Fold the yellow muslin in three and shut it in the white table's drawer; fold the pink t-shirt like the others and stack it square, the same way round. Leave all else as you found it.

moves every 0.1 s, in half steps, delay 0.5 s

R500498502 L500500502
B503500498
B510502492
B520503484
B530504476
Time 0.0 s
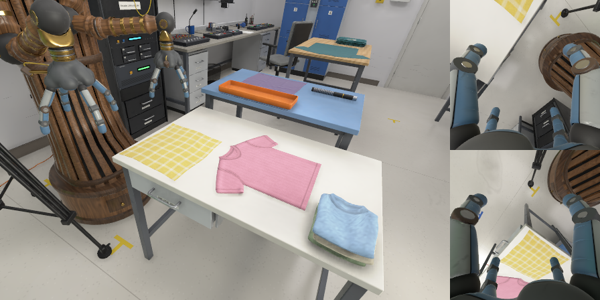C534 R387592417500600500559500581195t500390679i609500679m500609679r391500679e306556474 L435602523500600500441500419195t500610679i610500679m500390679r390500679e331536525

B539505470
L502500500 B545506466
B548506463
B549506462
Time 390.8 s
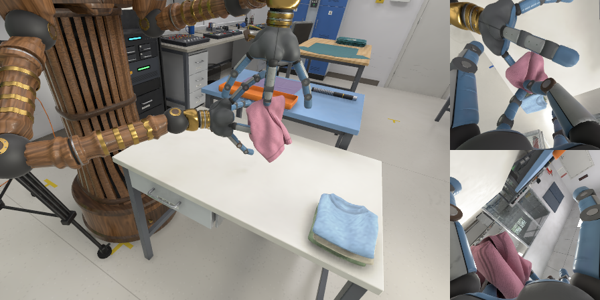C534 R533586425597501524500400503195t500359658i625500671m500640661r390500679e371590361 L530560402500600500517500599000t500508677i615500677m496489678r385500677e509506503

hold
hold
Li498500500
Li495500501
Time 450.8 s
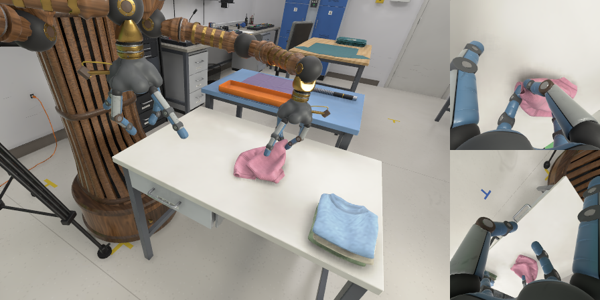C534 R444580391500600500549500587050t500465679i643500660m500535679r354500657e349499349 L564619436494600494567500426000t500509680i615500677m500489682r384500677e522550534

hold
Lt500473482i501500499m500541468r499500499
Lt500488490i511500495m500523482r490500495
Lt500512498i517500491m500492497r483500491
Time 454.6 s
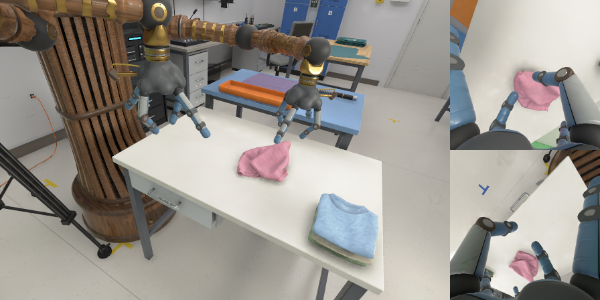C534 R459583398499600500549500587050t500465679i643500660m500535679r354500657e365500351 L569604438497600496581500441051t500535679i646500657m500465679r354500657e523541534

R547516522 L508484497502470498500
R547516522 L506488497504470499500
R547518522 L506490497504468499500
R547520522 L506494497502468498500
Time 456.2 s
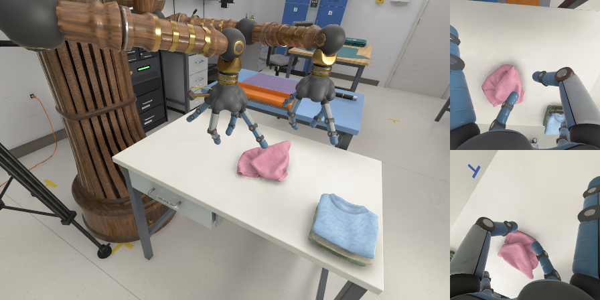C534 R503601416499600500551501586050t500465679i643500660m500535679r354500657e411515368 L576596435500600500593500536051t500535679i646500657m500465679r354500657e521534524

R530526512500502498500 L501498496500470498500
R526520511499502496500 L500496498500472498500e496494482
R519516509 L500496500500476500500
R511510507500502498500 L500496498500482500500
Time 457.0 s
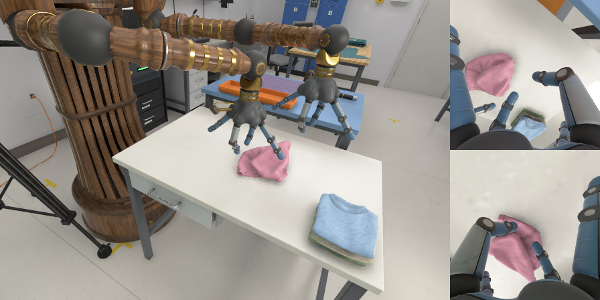C534 R521615423500600500554500584050t500465679i643500660m500535679r354500657e426525381 L579595434500600500566500575051t500535679i646500657m500465679r354500657e520534521

hold
hold
hold
R496498499 L496498499
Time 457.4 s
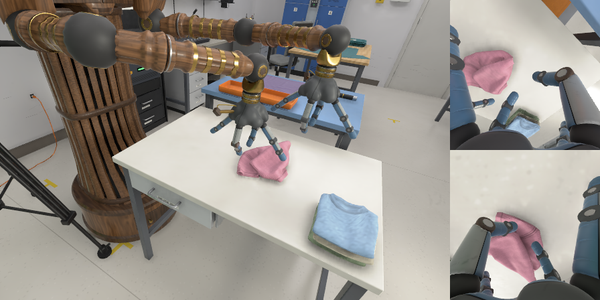C534 R522616424500600500555500583050t500465679i643500660m500535679r354500657e428526382 L579596433500600500561500579051t500535679i646500657m500465679r354500657e520534520

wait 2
L496496501
hold
R498500500
R498504498500498500500 L496498501
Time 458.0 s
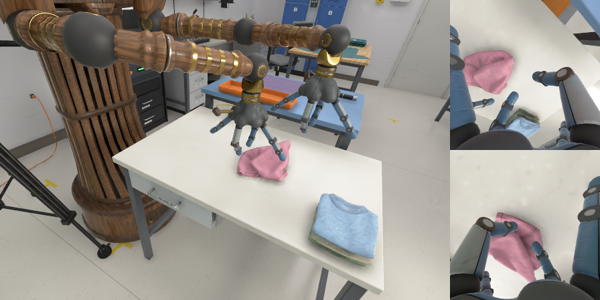C534 R522616424500600500555500583050t500465679i643500660m500535679r354500657e428526382 L579596433500600500561500579051t500535679i646500657m500465679r354500657e520534520

R498508498500496500500
R500514498500494500500
R500518498500492500500
R500520498500490500500
R500520498500490500500
R500520498500492498500
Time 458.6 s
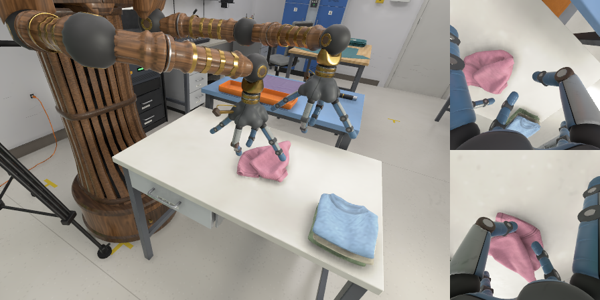C534 R522617424500600500555500584050t500465679i643500660m500535679r354500657e428526382 L579595433500600500561500579051t500535679i646500657m500465679r354500657e520534520

R498520498500492498500
R498520498500492500500
R499520496500492500500
R500516498500492500500
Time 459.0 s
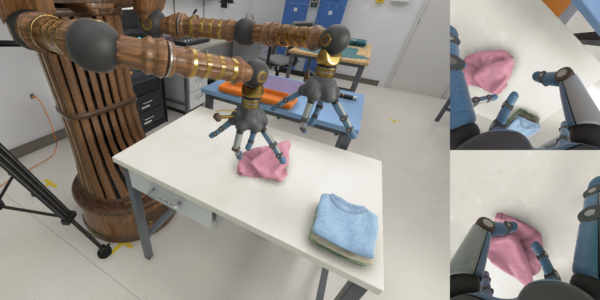C534 R522621423500600500549500587050t500465679i643500660m500535679r354500657e428529383 L579596433500600500561500579051t500535679i646500657m500465679r354500657e520534520

R498510498
R498504498500498498500
hold
hold
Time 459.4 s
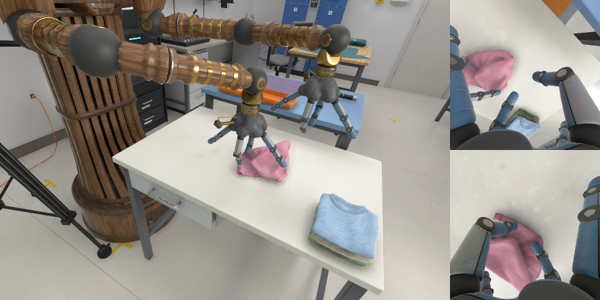C534 R523626423500600500543500590050t500465679i643500660m500535679r354500657e429532383 L579595433500600500561500579051t500535679i646500657m500465679r354500657e520534520

R498500500
Rt500502500i503500498m500499500
Rt500504500m500496500
Rt500504500
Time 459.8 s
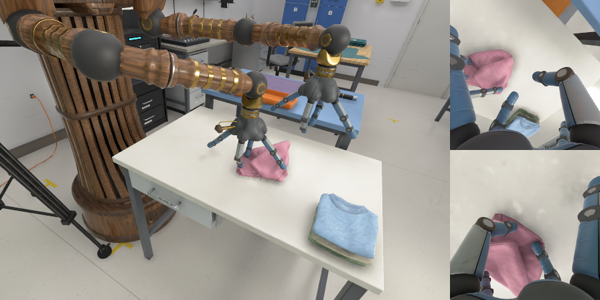C534 R523629422500600500540500592050t500465679i643500660m500534678r354500657e429534383 L579595433500600500561500579051t500535679i646500657m500465679r354500657e520534520

Rt500504500m500496500
Rt500504500m500496500
Rt500504500m500496500
Rt500504500m500496500
Rt500504501m500496501
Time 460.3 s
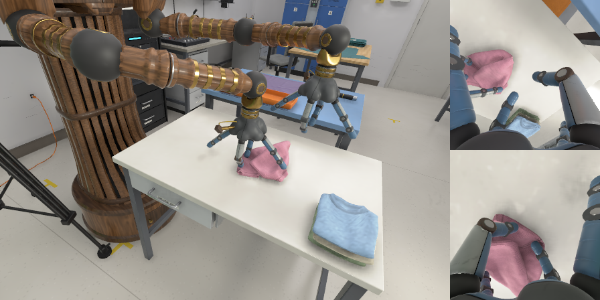C534 R523629422500600500540500592045t500468678i645500658m500532678r354500657e429534383 L579596433500600500561500579051t500535679i646500657m500465679r354500657e520534520

Rt500504501m500496501
Rt500504500m500496500
Rt500505500m500495500
Rt500505500m500495500
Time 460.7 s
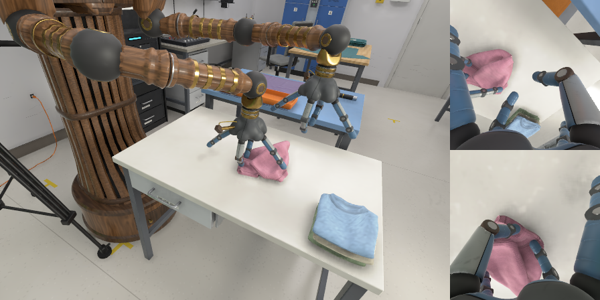C534 R523629422500600500540500592035t500473678i646500657m500528678r354500657e429534383 L579595433500600500561500579051t500535679i646500657m500465679r354500657e520534520

Rt500505500m500495500
Rt500505500m500495500
Rt500505500m500495500
Rt500505500m500495500
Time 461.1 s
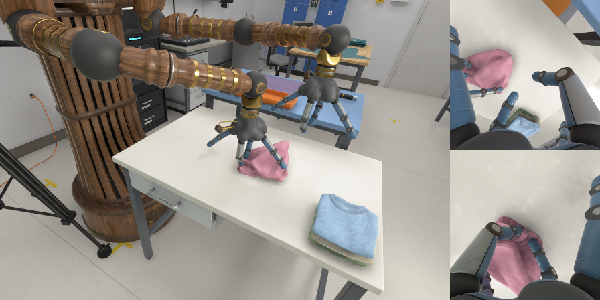C534 R523629422500600500540500592025t500479679i646500657m500523679r354500657e429533383 L579595433500600500561500579051t500535679i646500657m500465679r354500657e520534520

Rt500505500m500495500
Rt500505500m500495500
Rt500505500m500495500
Rt500506499m500494499
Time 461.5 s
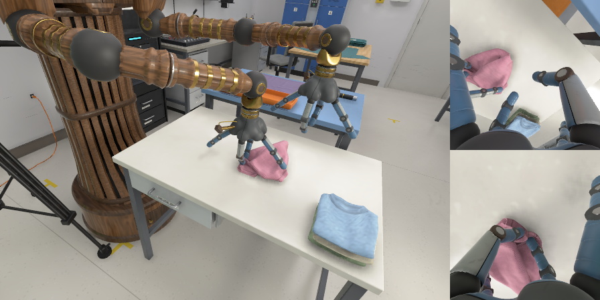C534 R523629422500600500540500592012t500485679i646500657m500517679r354500657e429533383 L579595433500600500561500579051t500535679i646500657m500465679r354500657e520534520

Rt500506500m500497499
Rt500512493i497500502m500483490r503500503
Rt500522485i493500506m500469479r507500506
Rt500529478i492500506m500457468r507500506
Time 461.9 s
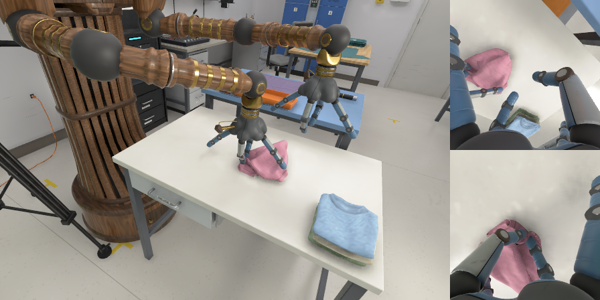C534 R523628422501600500540500592002t500490680i646500657m500512680r354500657e429533383 L579595433500600500561500579051t500535679i646500657m500465679r354500657e520534520

Ri492500506m500459468r508500506
Ri492500506r508500506
Ri492500505r508500506
Ri492500505r508500505
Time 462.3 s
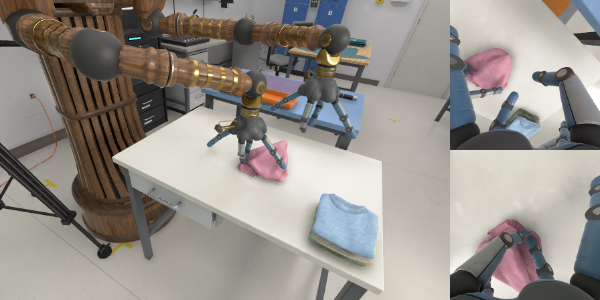C534 R523628422501600500540500592000t500492681i644500659m500512681r355500659e429533383 L579595433500600500561500579051t500535679i646500657m500465679r354500657e520534520

Ri492500505m500459469r508500505
Ri492500504r508500505
Ri492500504r508500505
Ri493500504
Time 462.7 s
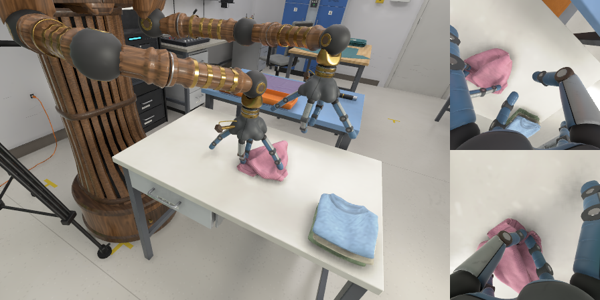C534 R523628422501600500540500592000t500492680i634500667m500511680r365500666e429533383 L579595433500600500561500579051t500535679i646500657m500465679r354500657e520534520

hold
Ri496500503
Ri496500502r501500500
hold
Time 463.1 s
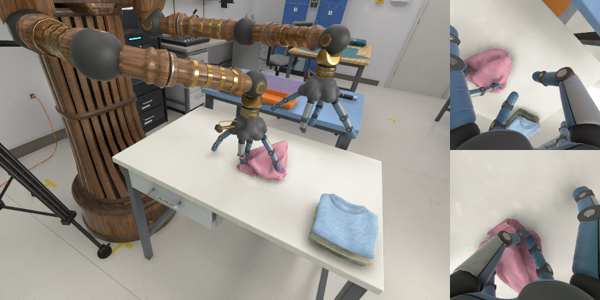C534 R523628422501600500540500592000t500492680i624500672m500511680r375500673e429533383 L579595433500600500561500579051t500535679i646500657m500465679r354500657e520534520

Rr501500500
Rr503500501
Rr504500501
Rr504500501
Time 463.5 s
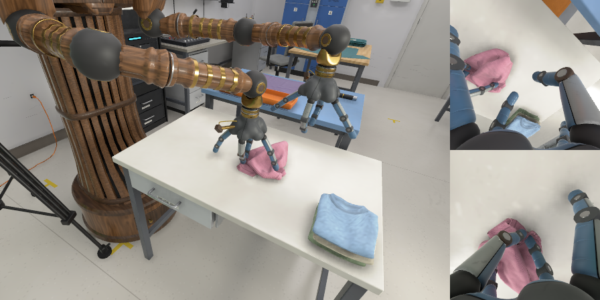C534 R523628422501600500540500592000t500492680i618500676m500511680r379500675e429533383 L579595433500600500561500579051t500535679i646500657m500465679r354500657e520534520

hold
Rr501500501
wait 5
R496496501
R494486499
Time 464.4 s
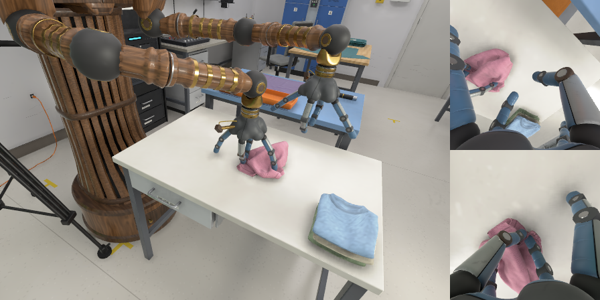C534 R523628422501600500540500592000t500492680i615500677m500511680r384500677e429533383 L579595433500600500561500579051t500535679i646500657m500465679r354500657e520534520

R490468499
R486454502
R482452504
R478456505
R475470505
R469486508500502502500
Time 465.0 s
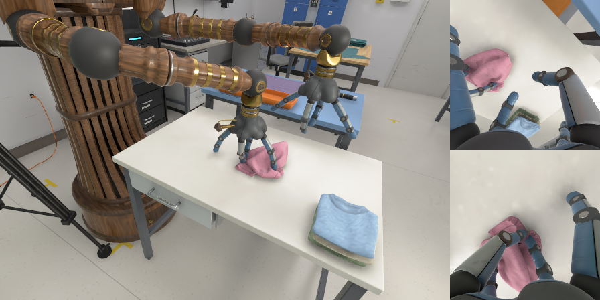C534 R523626422500600500540500592000t500492681i615500677m500511680r384500677e428533382 L579596433500600500561500579051t500535679i646500657m500465679r354500657e520534520

R465492511
R461494511500502500500
R456496514500504500500
R452496519
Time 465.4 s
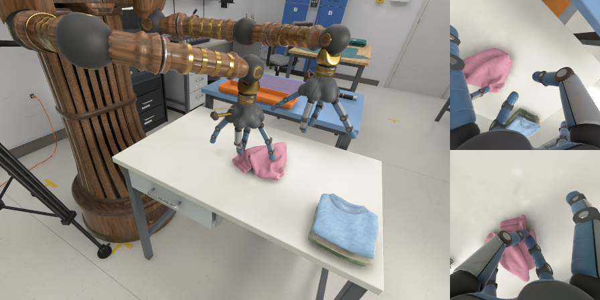C534 R519617423501600500540500592000t500492680i615500677m500511680r384500677e426526380 L579595433500600500561500579051t500535679i646500657m500465679r354500657e520534520

R446494519502502502500e479504481
R442494522502502502500
R438496523500502502500
R435496527500502500500
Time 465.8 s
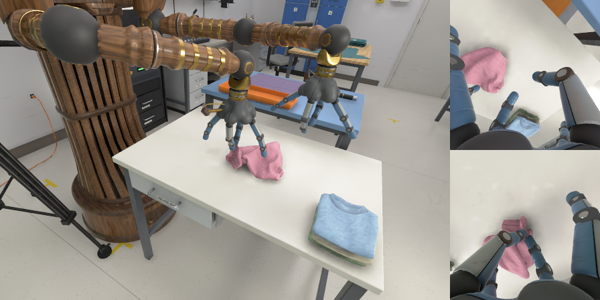C534 R511615426501600499541500591000t500492680i615500677m500511680r384500677e422523376 L579595433500600500561500579051t500535679i646500657m500465679r354500657e520534520

R429498530500504500500
R427498530
R431498528
R439498524502502502500
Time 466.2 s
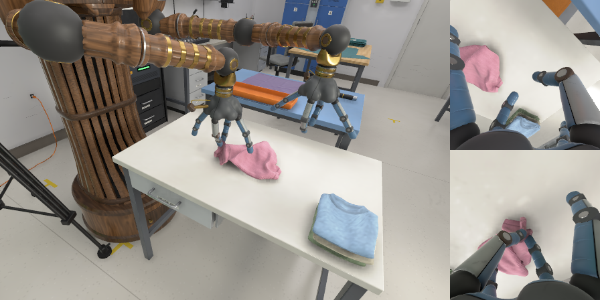C534 R499615430501600500543500590000t500492680i615500677m500511680r384500677e416521371 L579596433500600500561500579051t500535679i646500657m500465679r354500657e520534520

R454500518
R470500514
R485498506
R494498501500500502500
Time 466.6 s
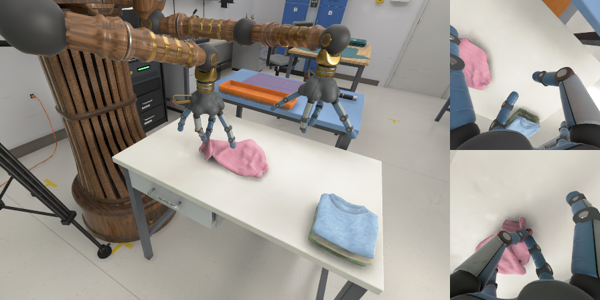C534 R484614436501600499545500589000t500492680i615500677m500511680r384500677e411518367 L579595433500600500561500579051t500535679i646500657m500465679r354500657e520534519

hold
hold
hold
hold
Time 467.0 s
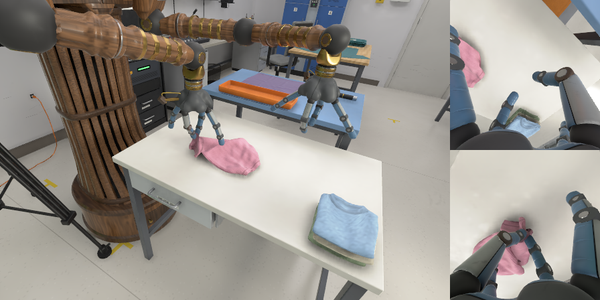C534 R475615440501600500546500589000t500492680i615500677m500511680r384500677e407516365 L579595433500600500561500579051t500535679i646500657m500465679r354500657e520534519

hold
hold
hold
hold
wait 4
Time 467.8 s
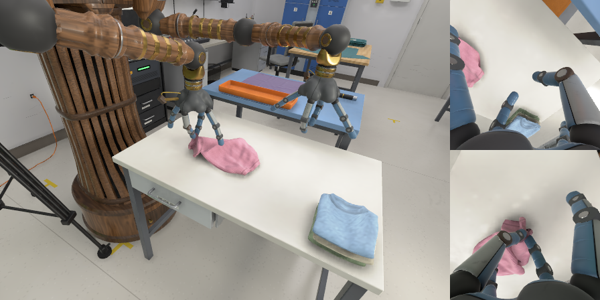C534 R475614440500600500546500589000t500492680i615500677m500511680r384500677e407516365 L579595433500600500561500579051t500535679i646500657m500465679r354500657e520534519

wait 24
R498498502 L494498497500498500500
R498498502500496500500 L487500494
R498498502500494500500 L478502489500496500500
R496500503500492500500 L472504486500492500500
R496500503500490500500 L465506481500492500500
R496498503500490500500 L459510477500490500500e496508488
R496498503500492500500 L454512474500490500500e494506489
R496498503500492500500 L452512474500490500500
R496498503500490500500 L450514475500488500500
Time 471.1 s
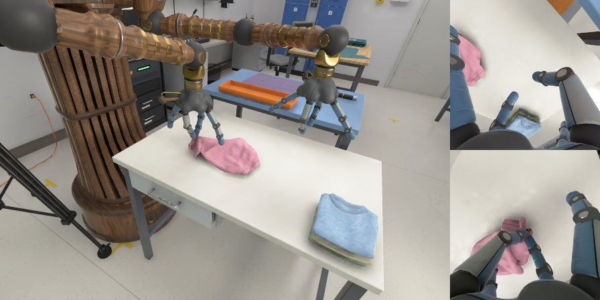C534 R475614440500600500544500590000t500492680i615500677m500511680r384500677e408516365 L576596432500600500559500580051t500535679i646500657m500465679r354500657e520535519

R496500503500490498500 L450516475500488500500
R496500503500490498500 L450518475500490500500
R496498503500490500500 L448518477498490500500
R496498503500492500500 L449518479498490500500
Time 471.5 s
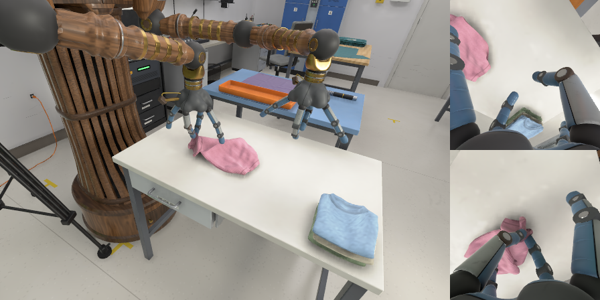C534 R474614441500600500537500593000t500492680i615500677m500511680r384500677e408516366 L568599426500600500553500585051t500535679i646500657m500465679r354500657e519536519

R496498503500492500500 L449520479500490502500e493510481
R496498503500494500500 L446522477500490502500
R498498500500496500500 L445522479500490500500
L441522480500492500500
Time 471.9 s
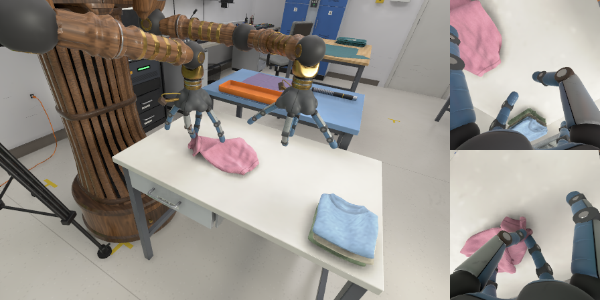C534 R474615441501600500530500595000t500492680i615500677m500511680r384500677e408517365 L558602420500600500545500589051t500535679i646500657m500465679r354500657e519539518

L436526478500492500500
L435528479500492502500
L435532481500494502500
L446534485498494500500e492520485
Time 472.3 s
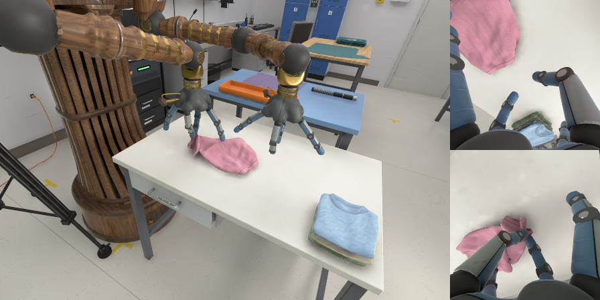C534 R474614442500600500524500597000t500492680i615500677m500511680r384500677e407517365 L546608415500600500538500593051t500535679i646500657m500465679r354500657e518542516

L456534490498494500500
L471536494500496500500
R498500502 L483538494
L492532497
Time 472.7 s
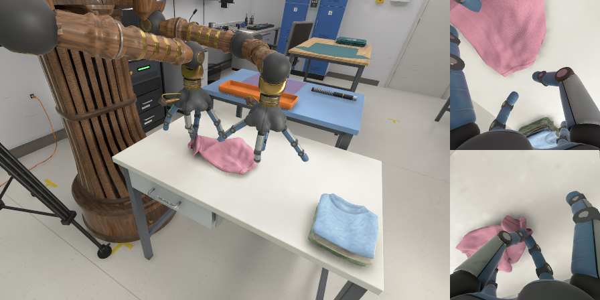C534 R474614441500600500523500597000t500492680i615500677m500511680r384500677e407517365 L533613410500600500531500595051t500535679i646500657m500465679r354500657e517547513

L494528501
L496520501
L498512500
hold
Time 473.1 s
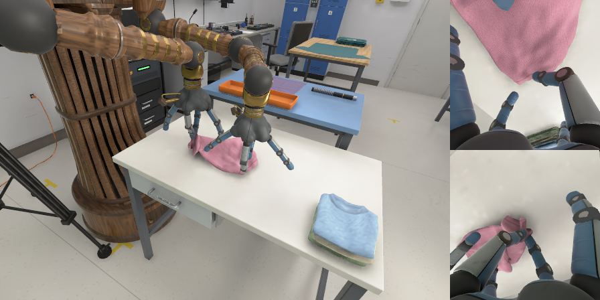C534 R474614441500600500523500597000t500492680i615500677m500511680r384500677e408517365 L523622407500600500527500596051t500535679i646500657m500465679r354500657e516551511

hold
hold
hold
hold
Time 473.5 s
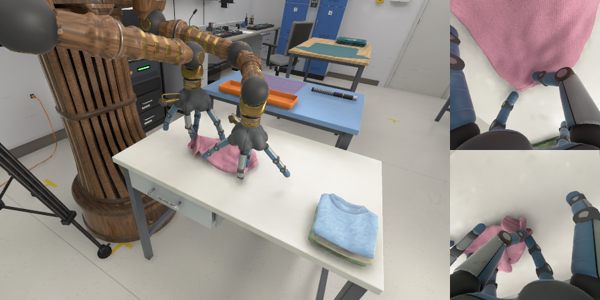C534 R474615441500600500523500597000t500492680i615500677m500511680r384500677e408517365 L522628406500600500527500596051t500535679i646500657m500465679r354500657e515555511

R500500502 L498502502498498500500
Lt500500501
hold
L498500500
hold
L498502500
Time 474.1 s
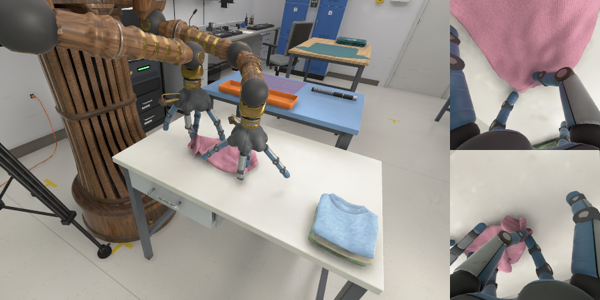C534 R474615441500600500523500597000t500492680i615500677m500511680r384500677e408517365 L522629407500600500527500596050t500535678i646500657m500465679r354500657e514556511

hold
hold
Lt500501500
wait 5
Lt500501501
hold
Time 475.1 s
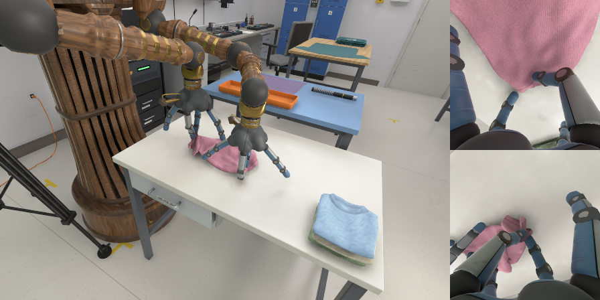C534 R474615442500600500523500597000t500492680i615500677m500511680r384500677e408517366 L522629406500600500527500596051t500535678i646500657m500465679r354500657e515556511

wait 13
Lt500502500
hold
hold
hold
Lt500501501
Lt500496500m500504500
hold
Lt500496500m500505500
Lt500496500m500505500
Lt500497501m500505500
Lt500497501m500505500
Lt500496501m500505500
Lt500496500m500505500
Lt500495500m500505500
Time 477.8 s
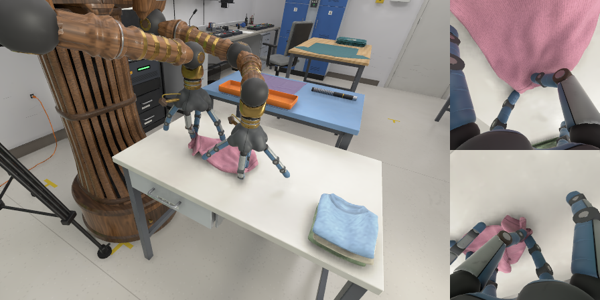C534 R474615442500600500523500597000t500492680i615500677m500511680r384500677e408517366 L522629407500600500527500596041t500530678i646500657m500469679r354500657e515556511

Lt500496500m500505500
Lt500496501m500505500
Lt500496501m500505500
Lt500496501m500506500
